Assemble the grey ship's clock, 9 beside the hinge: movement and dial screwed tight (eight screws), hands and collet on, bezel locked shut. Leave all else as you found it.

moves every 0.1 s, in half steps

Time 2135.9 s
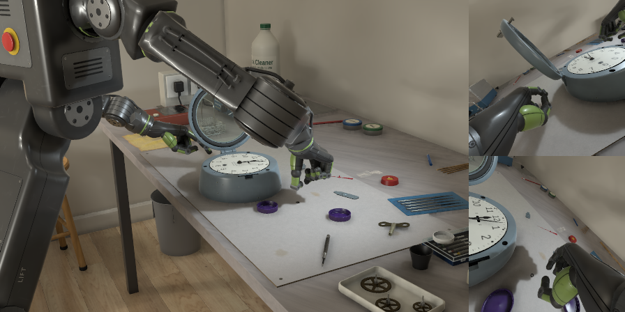C519 R535631556492599507565500576007t517530606i518560607m506543573r490541566l479539560e511562462 L463636621537593491412531463000t533422594i529390622m505460564r490462559l478463554e353574627

Rt500501500m500500501
Rm500500501
Ri500499500
Rt501508496i502492496m500500498r500500498l500500498
Rt500501500i500500499m500501500r501500500l500500499
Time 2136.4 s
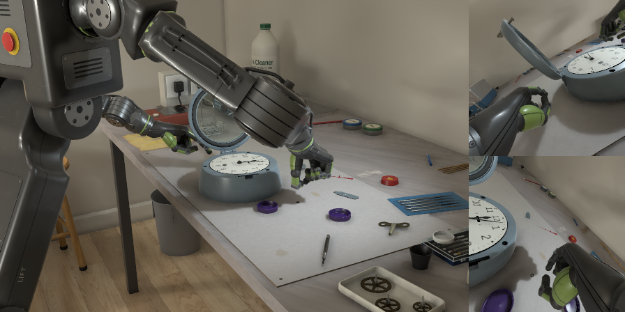C519 R535631556492599507565500576000t518536605i519556606m506543573r490540565l479539559e511562462 L463636621537593491412531463000t533422594i529390622m505460564r490462559l478463554e353574627

Rm500500501
Ri499504502m500500501r500500501l500500501
hold
hold
R497500501500492500500
R497504501500484500500
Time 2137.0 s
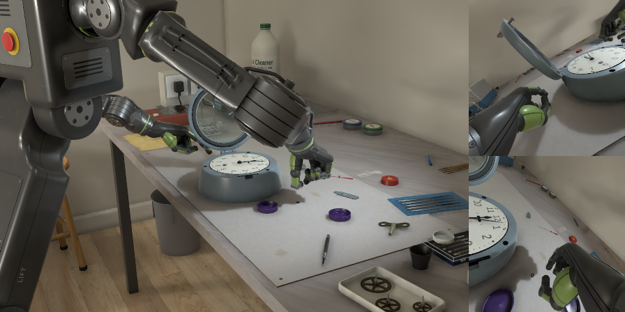C519 R535632557492599507564500577004t517533607i518560608m506544574r490540566l478539560e512561462 L463636621537593491412531463000t533422594i529390622m505460564r490462559l478463554e353574627

R499506502499480497500
R497506501499478497500
R497506501501478498500
R497508501500478500500
R497506501500478500500
